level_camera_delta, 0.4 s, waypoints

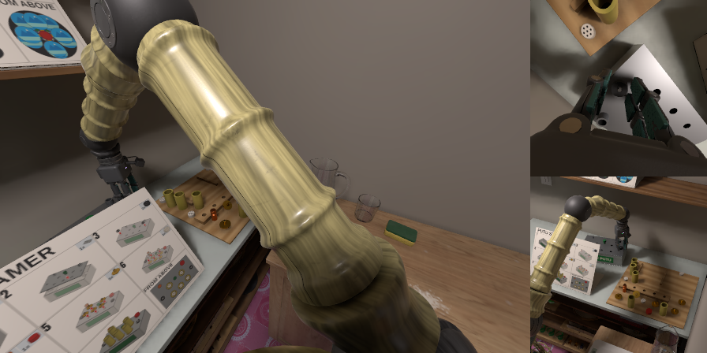R -492 454 540, -1 100 0, 18 0 -98, 35. Base. Camera 570, 0 56 83, 100 0 0

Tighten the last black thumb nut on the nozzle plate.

R499500501500406500500 B500500500
